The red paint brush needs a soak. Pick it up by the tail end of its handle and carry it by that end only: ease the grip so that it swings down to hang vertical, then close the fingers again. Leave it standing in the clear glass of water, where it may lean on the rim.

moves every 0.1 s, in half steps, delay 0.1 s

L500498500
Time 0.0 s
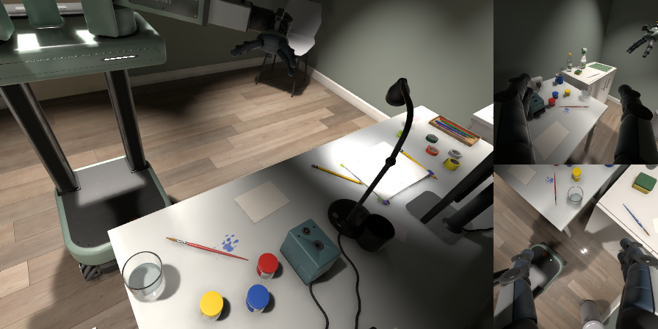C544 R393567324542590490479499402126t500425646i512574647m488574647e359521352 L517568413475507403403497524126t500575645i512426647m488426647e507561471

hold
hold
hold
R498498499
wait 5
R501502498 L498502499
R501510498e500512500 L498510499e497510500
R500522500e500524500 L498522499e500524500
R500538500e500538500 L500536500e501540498
R500550500e500550500 L500550500e502552501
R498564499e500562500 L500562500e500562500
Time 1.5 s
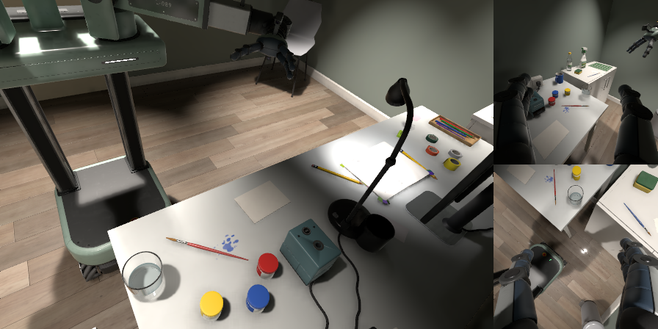C544 R393569324542590490479499402126t500425646i512574647m488574647e359524352 L517571413475507403403497524126t500575645i512426647m488426647e507564471

R498564499e500562500 L500564500e503564500
R498560499e500560500 L501560498e500560500
R500554500e500554500 L498554499e501556498
R500550500e500552500 L498550499e500552500
R500556500e500558500 L498556499e500558500
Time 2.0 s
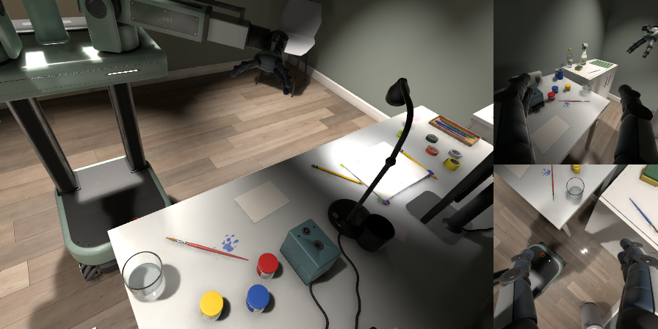C544 R393581324542590490479499402126t500425646i512574647m488574647e359535352 L517583413475507403403497524126t500575645i512426647m488426647e507575471

R500558500e500560500 L500558500e500560500
R498562499e500562500 L500562500e502564501
R498558499e500560500 L500558500e500558500
R498558499e500558500 L500558500e501560498
R500554500e500556500 L498554499e500556500
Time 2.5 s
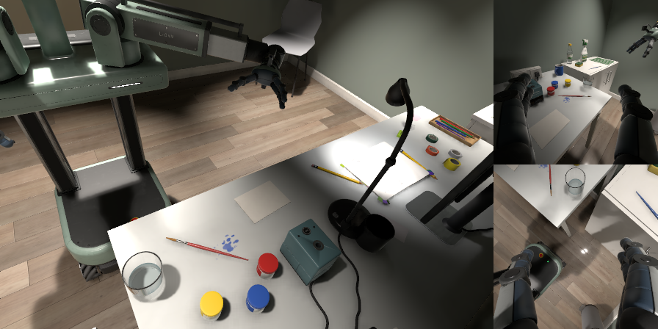C544 R393592324542590490479499402126t500425646i512574647m488574647e359546352 L517594413475507403403497524126t500575645i512426647m488426647e507586471

R500558500e500558500 L498556499e500558500
R500554500e500556500 L498554499e500554500
R500554500e500554500 L501552498e503556500
R501554498e501554498 L501554498e503556500
R501550498e501552498 L501550498e500552500
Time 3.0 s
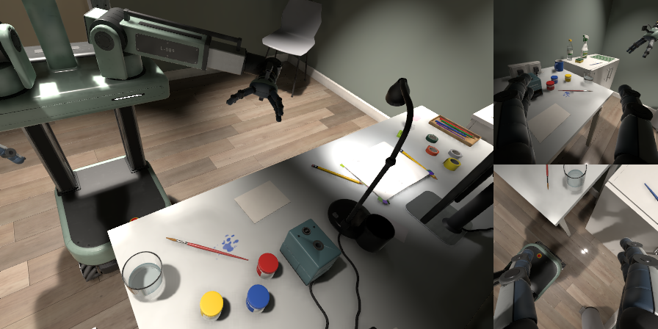C544 R393603324542590490479499402126t500425646i512574647m488574647e359557352 L517605413475507403403497524126t500575645i512426647m488426647e507597471

R498550499e501552498 L498550499e500552500
R498552499e500554500 L498552499e500552500
R498548499e500552500 L500548500e500550500
R500540500e501544498 L500540500e500544500
R500526500e501530498 L500526500e500530500
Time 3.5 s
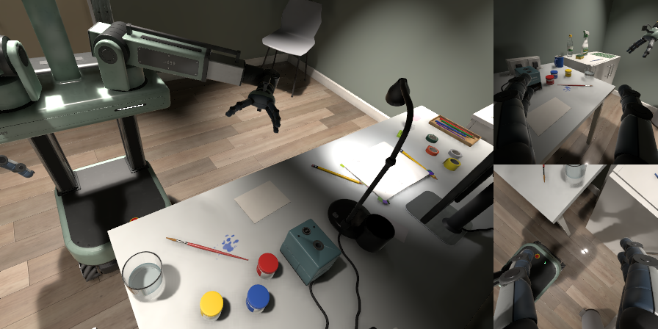C544 R393613324542590490479499402126t500425646i512574647m488574647e359567352 L517615413475507403403497524126t500575645i512426647m488426647e507607471

hold
hold
hold
hold
L498508483511504509500t500495500i500506500m500506500
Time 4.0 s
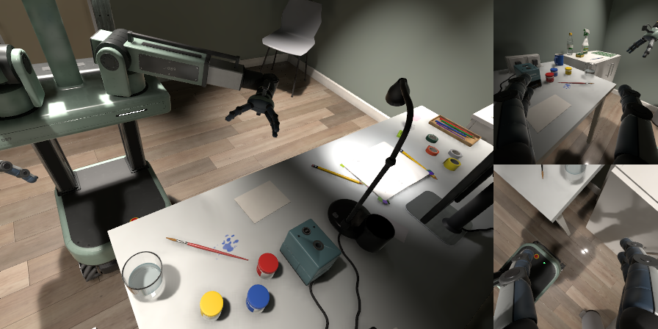C544 R393616324542590490479499402126t500425646i512574647m488574647e359570352 L517618413475507403403497524126t500575645i512426647m488426647e507611471

L497516462522508520500t500488500i500512500m500512500
L494526437541512535500t500488500i500512500m500512500
L493536418554512545500t500490500i500511500m500511500
L492540407564510551500t500493500i500511500m500511500
L491542401572506551500t500495500i500511500m500511500
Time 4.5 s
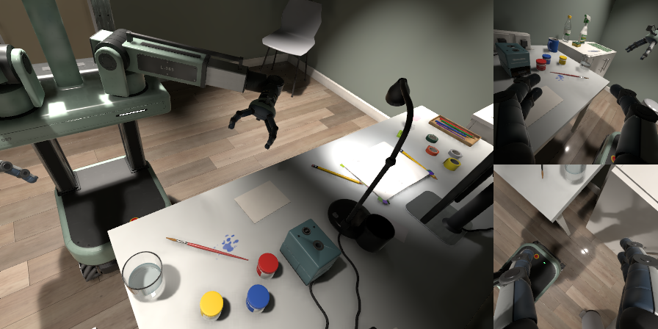C544 R393617324542590490479499402126t500425646i512574647m488574647e359570352 L516623404467521408407475527103t500561646i512441647m488441647e511608464

L491542399577500548500t500495500i500511500m500511500
L491540399579494545500t500494499i500511497m500511497
L491536401582488539500t500492499i500511493m500511493
L491532401582482534500t500491500i500513487m500513487
L491528401583476530500t500491498i500512487m500512487
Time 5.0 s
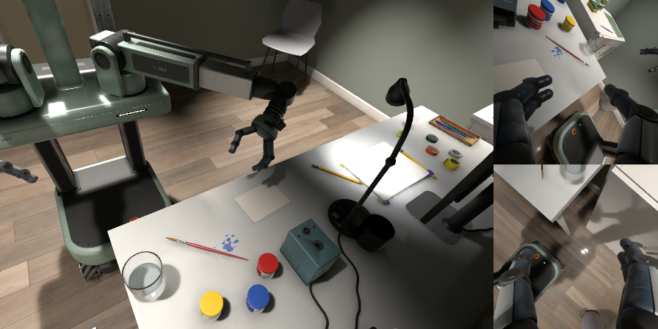C544 R393617324542590490479499402126t500425646i512574647m488574647e359570352 L515631385457552426421439504074t500551645i512460642m488460642e517601440

L491526399583470524500t500491495i500511491m500511491
L492520397580464517500t500491491i500510496m500510496
L492516394581458510500t500490488i500509499m500509499
L491510391577452502500t500489489i500506499m500506499
L491508389575446495500t500491493i500506500m500506500
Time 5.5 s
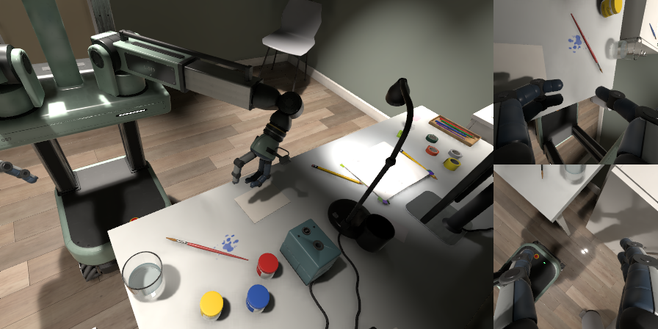C544 R393617324542590490479499402126t500425646i512574647m488574647e359570352 L513637366460579453435439454042t500535635i512476631m488476631e516591410

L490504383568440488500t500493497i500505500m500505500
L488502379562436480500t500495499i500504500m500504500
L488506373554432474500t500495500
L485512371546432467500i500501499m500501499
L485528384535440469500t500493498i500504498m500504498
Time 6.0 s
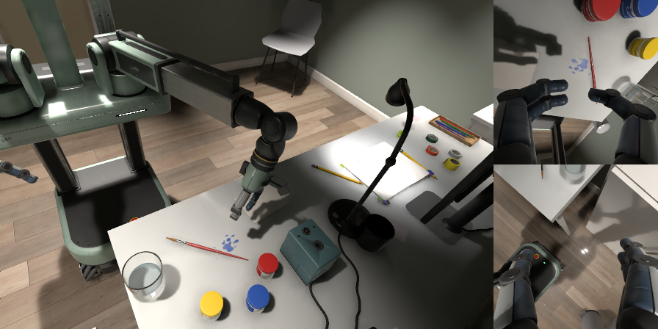C544 R393617324542590490479499402126t500425646i512574647m488574647e359570352 L512639345481596480459474413026t500525630i512482631m488482631e507583377

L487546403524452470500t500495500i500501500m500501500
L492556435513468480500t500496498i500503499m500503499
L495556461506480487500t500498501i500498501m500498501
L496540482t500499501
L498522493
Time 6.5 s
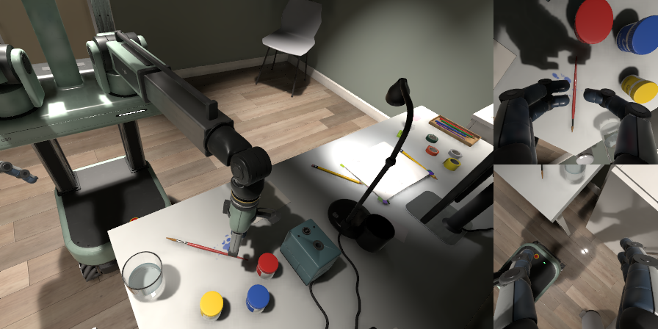C544 R393617324542590490479499402126t500425646i512574647m488574647e359571352 L511648329500600491482491402018t500519629i512484630m488484630e496588355

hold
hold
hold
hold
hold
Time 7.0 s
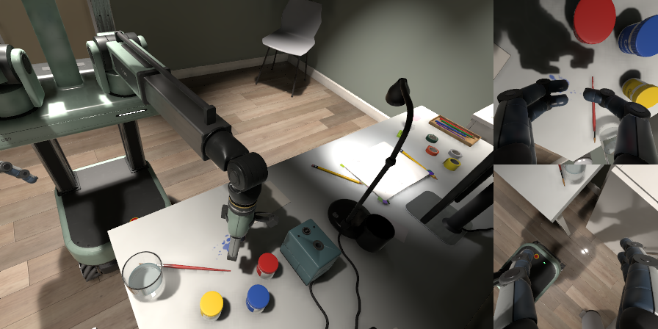C544 R393617324542590490479499402126t500425646i512574647m488574647e359571352 L511650329501600491483491402019t500519630i512482631m488482631e494590354

hold
L484500488500494500500
L469502475500486500500
L447508458500478500500
L433514450500472500500
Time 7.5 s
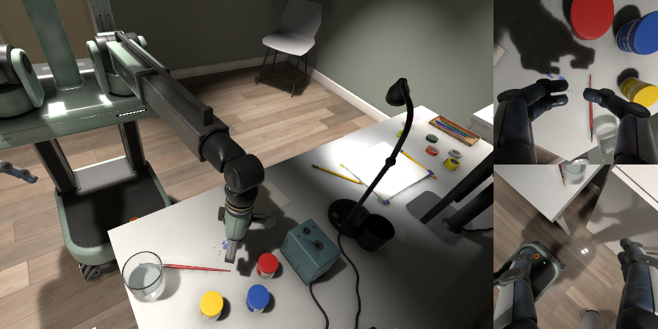C544 R393617324542590490479499402126t500425646i512574647m488574647e359571352 L508650327501600491486491401019t500519630i512482631m488482631e493590353

L439522455499474502500
L453526466499482502500
L475520480
L487512490500494500500
L495504496500498500500
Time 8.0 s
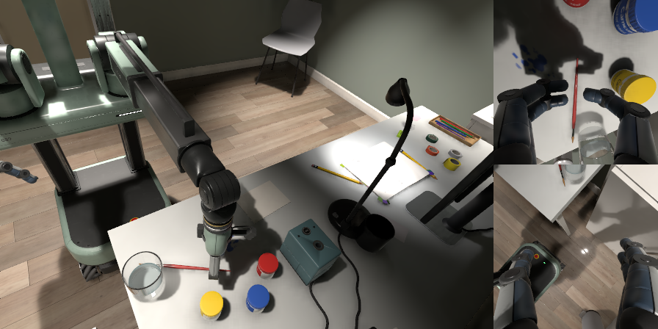C544 R393617324542590490479499402126t500425646i512574647m488574647e359571352 L499654320502600491499491400019t500519630i512482631m488482631e484594346

hold
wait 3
L502510501
L503522500
L503538500
L503546500
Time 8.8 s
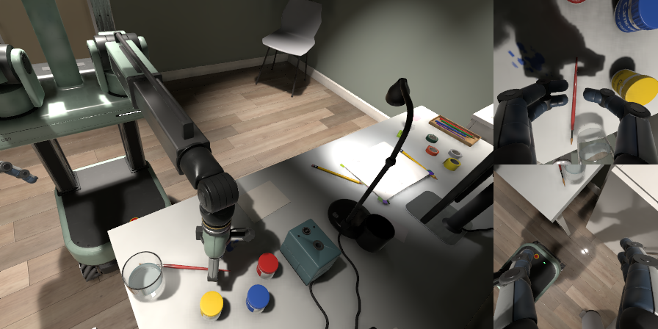C544 R393617324542590490479499402126t500425646i512574647m488574647e359571352 L499656320502600491500491400019t500519630i512482631m488482631e484596346

L502544501
L500536500
L499526502
L500518500
hold
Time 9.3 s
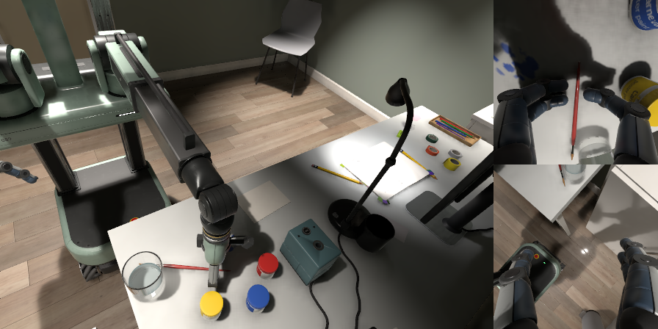C544 R393617324542590490479499402126t500425646i512574647m488574647e359571352 L499664319502600491500491400019t500519630i512482631m488482631e484602346

hold
hold
L500502500t500495500i500504501m500504502
L500498500m500503501
Lt500495500i500504501m500504501
Lt500496500i500504501m500504501
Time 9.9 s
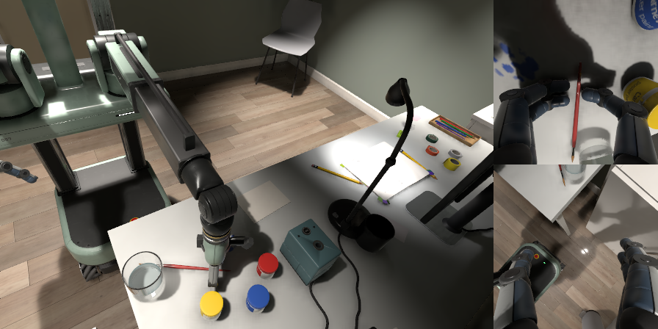C544 R393617324542590490479499402126t500425646i512574647m488574647e359571352 L499664320502600491500491400013t500515630i512485630m488485630e484603346

L498500499t500497500i500505500m500504501
Lt500497500i500505500m500504501
Lt500496500i500505500m500505500
L500500500i500505500m500505500
Lt500496499i500504500m500504500
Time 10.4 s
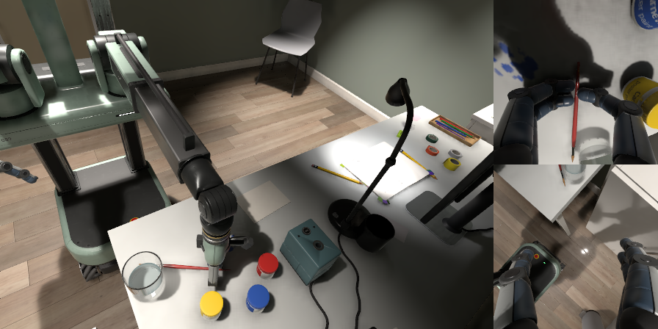C544 R393617324542590490479499402126t500425646i512574647m488574647e359571352 L499664320502600491500491400002t500510630i512492630m488491630e484603346

Lt500500499i500500499m500499500
Lt500498498i500501499m500501499
Lt500497497i500502498
Lt500497498m500502499
L500492500
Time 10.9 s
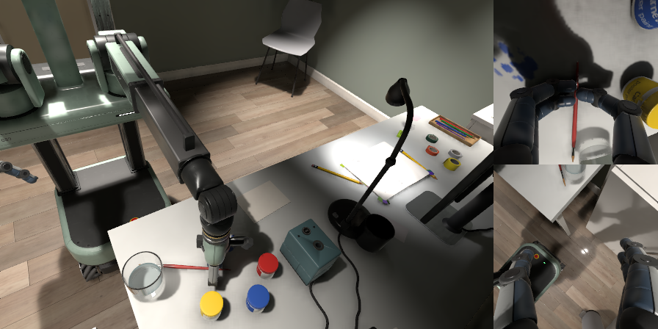C544 R393617324542590490479499402126t500425646i512574647m488574647e359571352 L499664320502600491500491400000t500509629i512493630m488493630e484603346

L500484500t500498499
L500476500
L500470500i500502499
L500460500
L500450500
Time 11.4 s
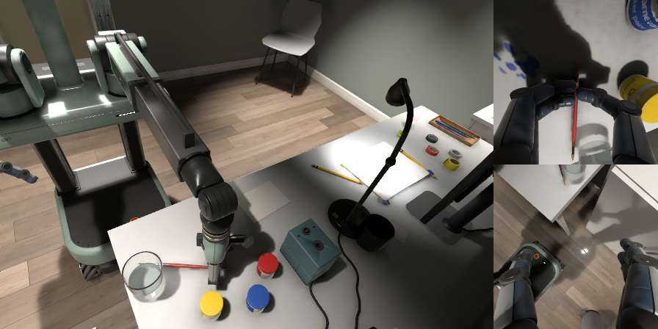C544 R393617324542590490479499402126t500425646i512574647m488574647e359571352 L499662320502600491500491400000t500509629i512493630m488493630e484600346

L499434502
L498416503500502500500
L495394506
L494376511
L490364515501504498500
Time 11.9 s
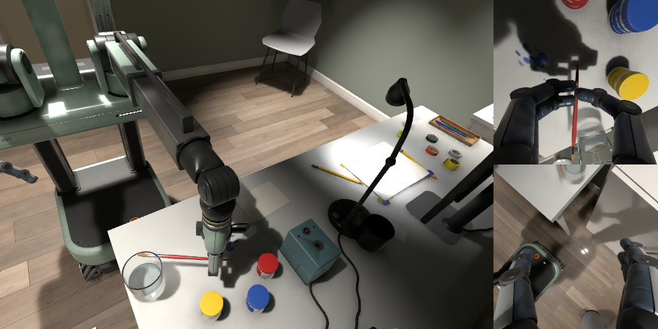C544 R393617324542590490479499402126t500425646i512574647m488574647e359571352 L499649320502600491499491400000t500509629i512493630m488493630e484590346

L488358519501508498500
L484358520501512498500
L480358522500516500500
L477360525500524500500
L473360527500532497500
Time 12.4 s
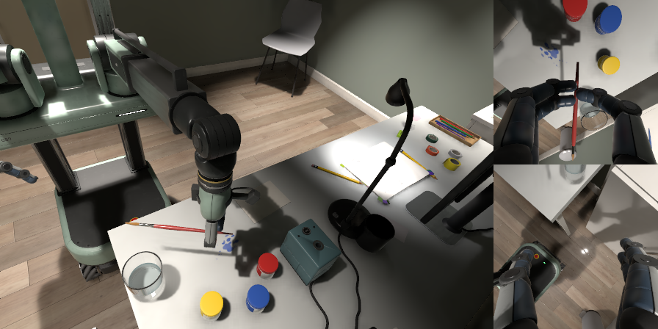C544 R393617324542590490479499402126t500425646i512574647m488574647e359571352 L496623323503600491494491401000t500509629i512493630m488493630e481567349

L469362529498546496500
L464366530498558493500
L462378526496570492500
L462392519495578491500
L465410506491582488500
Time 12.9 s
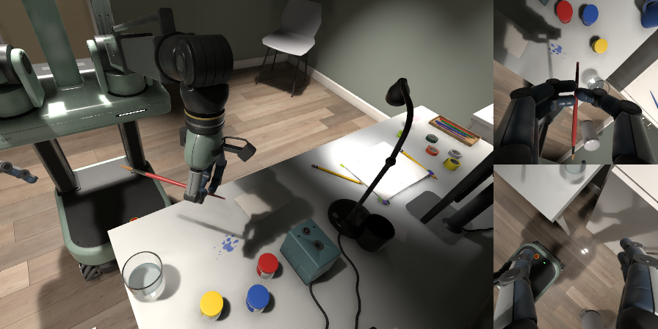C544 R393617324542590490479499402126t500425646i512574647m488574647e359571352 L490597328503599489465491407000t500509629i512493630m488493630e476546355

L471426492486582486500
L477444477482576484500
L486456466477564484500
L492466458474546485500
L497474455473530489500
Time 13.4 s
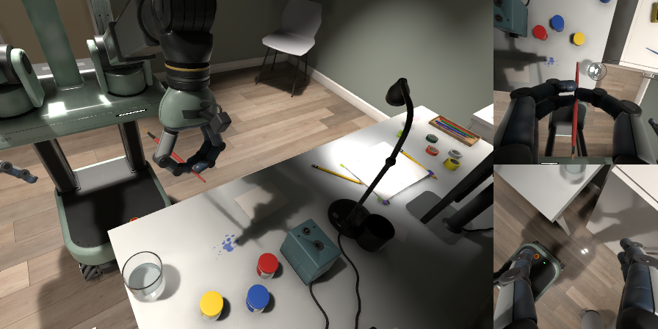C544 R393617324542590490479499402126t500425646i512574647m488574647e359571352 L485583326504598479423489438000t500509629i512493630m488493630e471535359

L499484466
hold
hold
hold
L500498500498500499500
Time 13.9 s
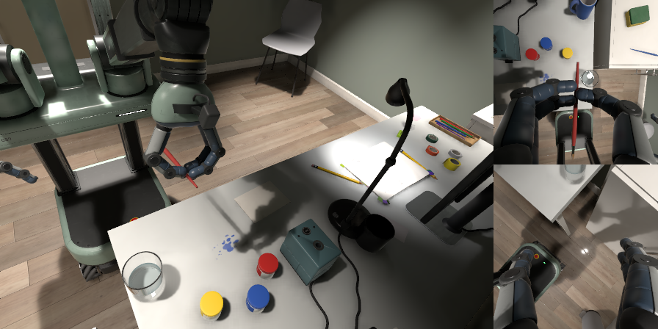C544 R393617324542590490479499402126t500425646i512574647m488574647e359571352 L485580320505594467415487450000t500509629i512493630m488493630e470534359

hold
L500498500
Lt500499500i500502501m500497502
Lm500497501
Lm500497501
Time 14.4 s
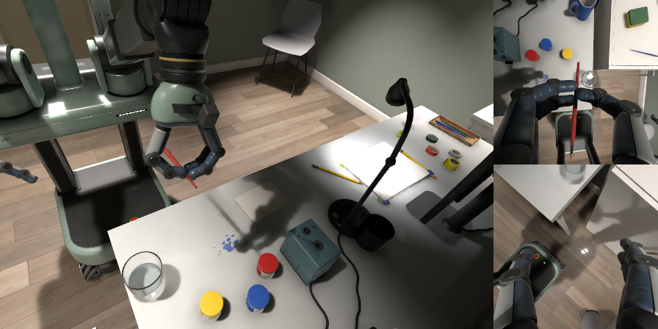C544 R393617324542590490479499402126t500425646i512574647m488574647e359571352 L485580320505594466415487450000t500509630i512493631m488492631e470534360

Li500501499m500497502
Lt500499499m500497502
Li500501499
Li500501500m500497501
Lm500497502
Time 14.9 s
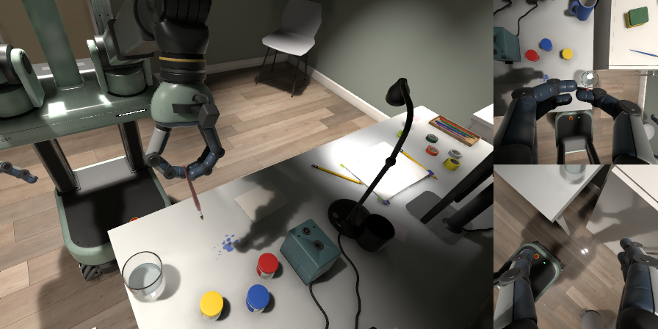C544 R393617324542590490479499402126t500425646i512574647m488574647e359571352 L485580320505594466415487450001t500509629i512494631m488488633e470534360

Lm500497502
hold
hold
L486502492494500501500m500496502
L470506484489498501500
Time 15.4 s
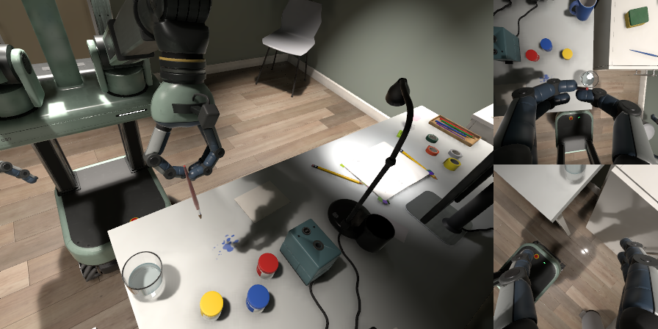C544 R393617324542590490479499402126t500425646i512574647m488574647e359571352 L485580320505594466415487450002t500509629i512494632m488484635e470534360

L450510473482496504500m500496501
L435510466477494507500m500496501
L424510463473494509500m500496501
L420510463471494511500m500496501
L428508469474496507500
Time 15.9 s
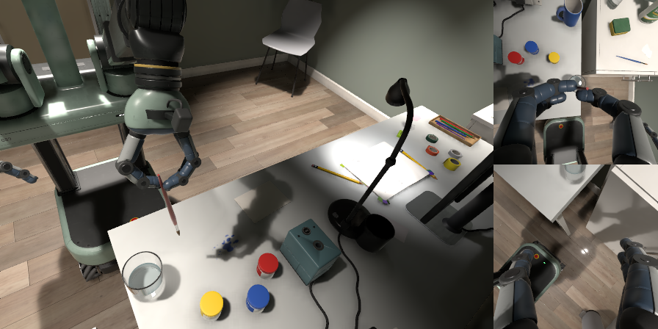C544 R393617324542590490479499402126t500425646i512574647m488574647e359571352 L474582314503589455417478450005t500509629i512494632m488478637e463538361

L440504476478496508500
L463502486
hold
hold
hold
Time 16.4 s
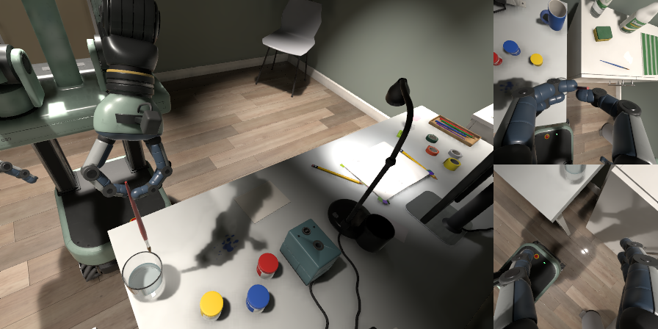C544 R393617324542590490479499402126t500425646i512574647m488574647e359571352 L465583310501584445419469451006t500509629i512494632m488477637e455542364

hold
L500498500
hold
hold
hold
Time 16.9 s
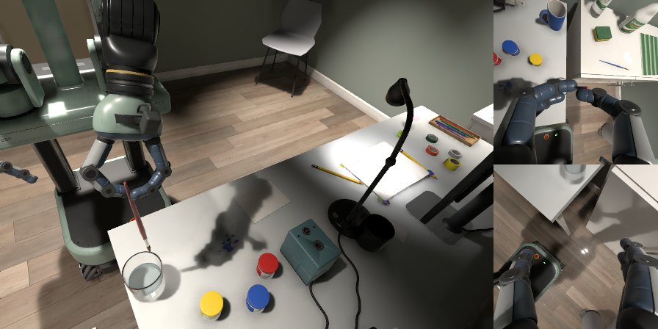C544 R393617324542590490479499402126t500425646i512574647m488574647e359571352 L465583310501583445419468451006t500509629i512494632m488477637e455543364

L500496500
hold
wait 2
Lt500495498m500502501
hold
Lt500496498
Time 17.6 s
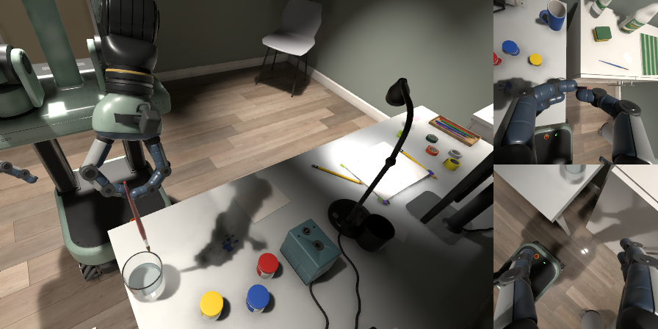C544 R393617324542590490479499402126t500425646i512574647m488574647e359571352 L465583310501583445419469451006t500508629i512494632m488477638e454542364

Li500502500m500502501
hold
Li500503499
Lm500502501
hold
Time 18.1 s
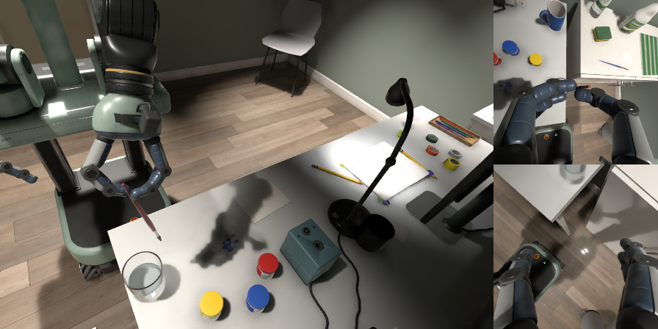C544 R393617324542590490479499402126t500425646i512574647m488574647e359571352 L465583310501583445419468451003t500507629i512493632m488479639e454542364

hold
L497500500495502503500
L493502499489504507500
L488510499480508512500
L484522495476510514500
